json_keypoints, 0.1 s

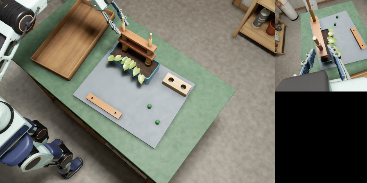R 698 -102 289, 4 -62 -79, -100 -8 1, 48. Base. Camera 181 -638 1276, 29 24 -93, 64 -76 0
{"arm": {"points": [692.7, -27.9, 383.1, 732.1, -99.0, 288.4, 664.0, -104.4, 288.9]}, "base": [0.0, 0.0, 0.000]}

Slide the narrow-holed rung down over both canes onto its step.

{"arm": {"points": [683.4, 2.1, 400.0, 722.6, -69.1, 305.4, 654.5, -74.5, 305.9]}}
